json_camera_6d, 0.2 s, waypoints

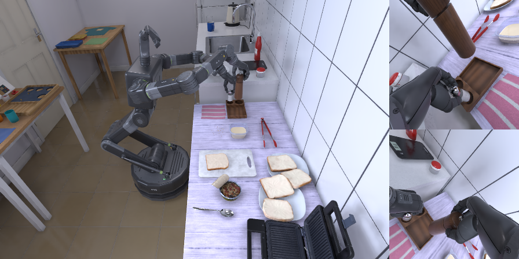R 280 -322 1446, 6 78 63, 94 -26 23, 38, tips 16 20 124, 21 73 126, 4 74 126, -12 66 122, -27 69 110. L 252 -267 1638, 7 78 62, -93 -18 33, 25, tips 15 -27 124, 21 -66 126, 4 -67 125, -12 -60 122, -28 -63 109. Base. Camera 953, -7 -78 -62
{"right": {"position": [0.280, -0.322, 1.446], "rotation": [-0.339, -0.574, 0.745, 0.939, -0.260, 0.227], "gripper": 0.038, "thumb": [0.016, 0.020, 0.124], "index": [0.021, 0.073, 0.126], "middle": [0.004, 0.074, 0.126], "ring": [-0.012, 0.066, 0.122], "little": [-0.027, 0.069, 0.110]}, "left": {"position": [0.252, -0.267, 1.638], "rotation": [-0.365, 0.599, -0.713, -0.929, -0.177, 0.326], "gripper": 0.025, "thumb": [0.015, -0.027, 0.124], "index": [0.021, -0.066, 0.126], "middle": [0.004, -0.067, 0.125], "ring": [-0.012, -0.060, 0.122], "little": [-0.028, -0.063, 0.109]}, "base": [0.000, 0.000, 0.000]}

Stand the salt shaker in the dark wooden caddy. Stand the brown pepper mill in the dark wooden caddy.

{"right": {"position": [0.280, -0.323, 1.445], "rotation": [-0.331, -0.574, 0.749, 0.941, -0.256, 0.220], "gripper": 0.024, "thumb": [0.019, 0.052, 0.114], "index": [0.020, 0.053, 0.120], "middle": [0.004, 0.062, 0.122], "ring": [-0.012, 0.068, 0.122], "little": [-0.027, 0.069, 0.110]}, "left": {"position": [0.253, -0.263, 1.641], "rotation": [-0.365, 0.606, -0.707, -0.928, -0.177, 0.328], "gripper": 0.011, "thumb": [0.018, -0.057, 0.112], "index": [0.020, -0.047, 0.119], "middle": [0.005, -0.056, 0.121], "ring": [-0.012, -0.061, 0.122], "little": [-0.028, -0.063, 0.109]}, "base": [0.000, 0.001, 0.000]}
